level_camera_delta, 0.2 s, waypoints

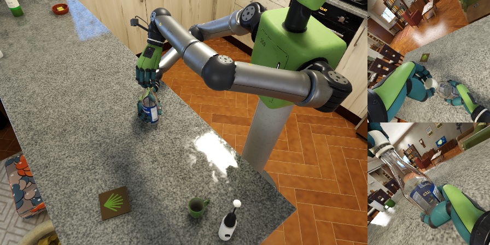R -123 820 725, 49 33 -81, -85 -1 -52, 33, tips 20 23 122, 21 70 123, 4 71 125, -12 78 121, -27 84 109. L -135 641 745, 0 100 0, 45 0 89, 24, tips 15 -31 124, 21 -71 126, 4 -69 125, -12 -65 122, -28 -67 109. Camera 1778, 0 77 64, 100 0 0

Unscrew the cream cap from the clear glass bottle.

R500507502501500499486t498541484i499477494m500491497r500492499l501498500 L499500499500501499486t500499499i500501500r500500500l500500500
